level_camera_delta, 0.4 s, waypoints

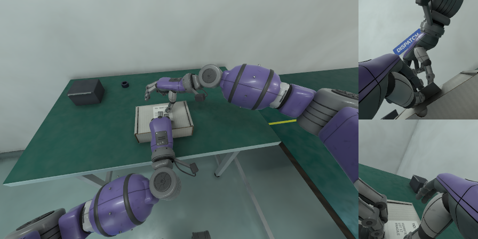R -84 349 370, -47 88 -4, -84 -44 33, 72, tips 15 3 125, 24 90 125, 6 90 125, -10 40 66. L -58 374 299, -17 57 81, 9 82 -56, 0, tips 15 -43 124, 24 -54 125, 7 -54 125, -10 -43 55. Base. Camera 458, 0 77 64, 100 0 0

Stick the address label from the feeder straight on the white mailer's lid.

R484519488500500500501t500500499i500500500m500500500r500500499 L500500500t500492497i499504499m499504498r500500500
